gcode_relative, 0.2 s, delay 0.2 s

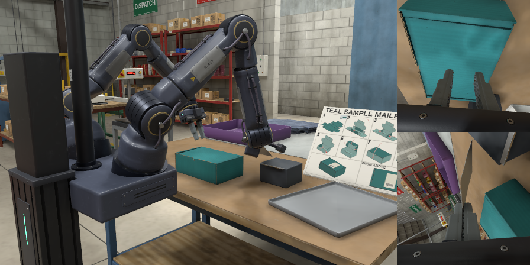R 513 -244 157, 75 58 -32, -42 4 -91, 0. L 522 30 147, -3 -42 -91, 100 -7 0, 28. Base. Camera -543 -927 443, 73 66 -19, 67 -74 -2

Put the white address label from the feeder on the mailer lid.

T1 G91 G1 X-12.4 Y43.2 Z3.1 A0.0 B0.0 C0.0 S0.1
